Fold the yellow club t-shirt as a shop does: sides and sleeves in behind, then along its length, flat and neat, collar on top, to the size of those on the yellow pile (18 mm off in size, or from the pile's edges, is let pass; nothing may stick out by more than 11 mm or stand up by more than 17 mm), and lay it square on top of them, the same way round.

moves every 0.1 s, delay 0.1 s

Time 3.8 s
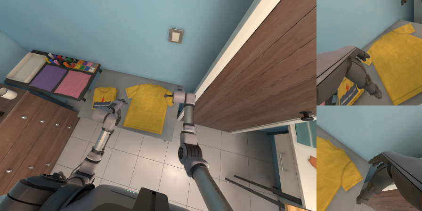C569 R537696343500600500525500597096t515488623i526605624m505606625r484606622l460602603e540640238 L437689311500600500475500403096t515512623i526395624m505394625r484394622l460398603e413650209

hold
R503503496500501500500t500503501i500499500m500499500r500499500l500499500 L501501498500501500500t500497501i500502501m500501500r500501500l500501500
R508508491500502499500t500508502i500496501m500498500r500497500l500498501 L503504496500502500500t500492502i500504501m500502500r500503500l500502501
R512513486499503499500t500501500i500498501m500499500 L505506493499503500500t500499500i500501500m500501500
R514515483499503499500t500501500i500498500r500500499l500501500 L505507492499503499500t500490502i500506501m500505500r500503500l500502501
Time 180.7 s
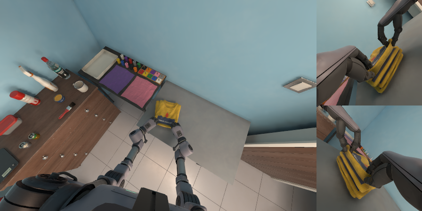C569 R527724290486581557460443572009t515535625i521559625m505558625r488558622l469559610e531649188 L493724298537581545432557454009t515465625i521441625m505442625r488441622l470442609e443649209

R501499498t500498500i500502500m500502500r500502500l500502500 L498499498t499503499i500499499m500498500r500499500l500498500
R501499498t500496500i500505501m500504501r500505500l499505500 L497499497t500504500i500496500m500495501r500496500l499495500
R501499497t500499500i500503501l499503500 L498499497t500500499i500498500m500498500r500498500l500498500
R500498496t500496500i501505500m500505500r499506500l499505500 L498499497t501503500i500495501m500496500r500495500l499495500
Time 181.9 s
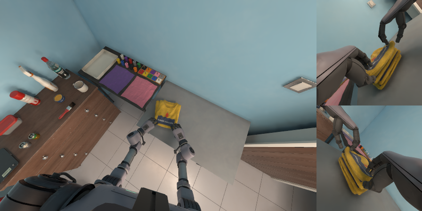C569 R529721285486582555461444573030t515524624i522569625m505569625r487570622l467570610e532648181 L489722294536583543431555452030t515476624i522431625m505431625r487430622l467430609e440648203

R501494494497500500500t500499500i500501500m500501500r500501500l500501500 L495494495t500502500i500499500m500499500r500499500l500499500
R501494493497500500500t500496500i500504500m500504500r500504500l499504500 L496493495498500500500t500504500i500496500m500496500r500496500l499496500
R502493494497500501500t500499500i500501500m500501500r500501500l500501500 L496493496497500500500t500502500i500499500m500499500r500498500l500499500
R502493496497500501500t500496500i500504500m500503500r500503500l499504500 L496493498497500501500t500503500i500497500m500497500r500496500l499497500
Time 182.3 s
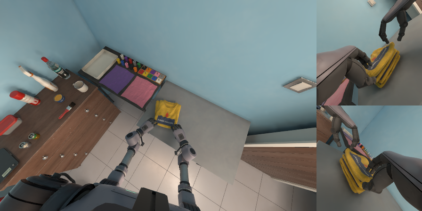C569 R529719282486585552461447576036t515521624i523572625m505573625r487573622l466573610e532648177 L487719292536584540431553450037t515479624i523427625m505427625r487427622l466426609e437648199

R504492496497500501500m500502500 L496493499497500501500
R505492497497500501500 L496492500496500501500
R507491498496500501500 L495490501496500501500i500499500
R508489499496500501500 L494489503496500501500
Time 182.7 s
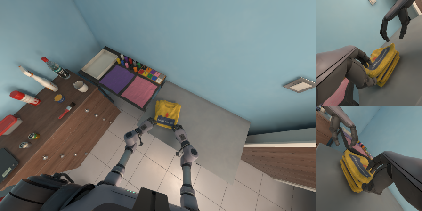C569 R531716281485586548462450578041t515519624i523575625m505575625r487575622l466576610e534647174 L486716292534587536431549448041t515481624i523425625m505425625r487424622l466424609e435647198

R509488499495500501500 L492488504495500501500
R510488500495500501500 L492488504495500501500
R510487501496500501500 L491487505496500502500
R511487501496500501500 L490487506496500502500
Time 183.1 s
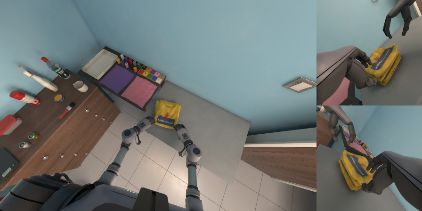C569 R535711280484590541462456582042t515518624i523576625m505575625r487575622l466576610e541647171 L482711293532590530430544444041t515481624i523425625m505425625r487424622l466424609e427647198

R511488501495500500500 L490488506496500501500
R511488502495500501500 L490488506496500501500
R510489502496500501500 L491489506495500501500
R510490503496500500500 L491490507496500501500
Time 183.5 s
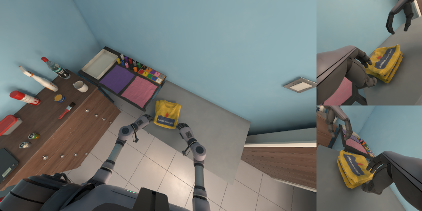C569 R540706280483592535463461584042t515518624i523576625m505575625r487575622l466576610e548647170 L478706295530592524429538441041t515481624i523425625m505425625r487424622l466424609e420646201

R510491503496500500500 L492491508497500502500
R511492504497500500500 L492492509497500502500
R511492505497500500500 L493492510497500502500
R510492507497499500500 L493492510497501501500
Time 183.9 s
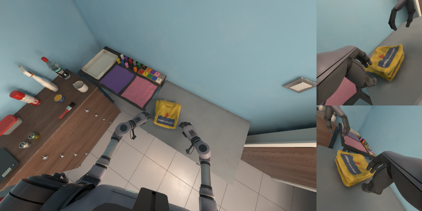C569 R543702281483594530463465586042t515518624i523576625m505575625r487575622l466576610e553647171 L475702298528594520428534440041t515481624i523425625m505425625r487424622l466424609e415646204

R512492507497499500500 L494492512497501501500
R512493508497500500500 L494493513497500502500
R512494508497500500500 L494494513498500502500
R511494509496500500500 L494494513498500502500
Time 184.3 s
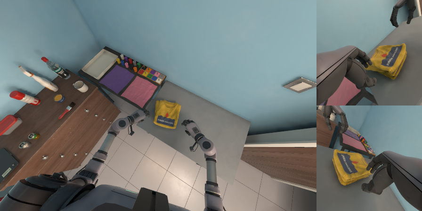C569 R548699284483595526462469587042t515518624i523576625m505575625r487575622l466576610e559647175 L472699303526595515427530439041t515481624i523425625m505425625r487424622l466424609e411646210

R511495509497500500500 L494495513497500502500
R507497506498500500500 L497496509
L499499503
R500500499
